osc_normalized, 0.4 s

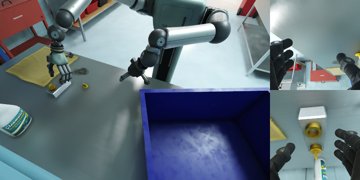R 736 -493 79, 41 -3 -91, 6 100 -1, 77, tips 0 -49 145, 23 46 147, 0 46 147, -23 46 147. L 576 -131 95, -23 -49 -84, 88 -48 4, 85, tips 0 52 145, 23 -50 147, 0 -50 147, -23 -50 147. Camera 1079 83 634, -60 -21 -77, -37 93 4

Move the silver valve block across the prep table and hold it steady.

[0.086, -0.011, -0.248, 0.000, 0.000, 0.000, -0.04, 0.000, 0.023, 0.000, 0.000, -0.036, 0.000, 0.000, -0.036, 0.000, 0.000, -0.036, 0.000, 0.002, 0.000, -0.001, 0.000, 0.000, 0.000, -0.35, 0.000, 0.000, 0.000, 0.000, 0.000, 0.000, 0.000, 0.000, 0.000, 0.000, 0.000, 0.000]
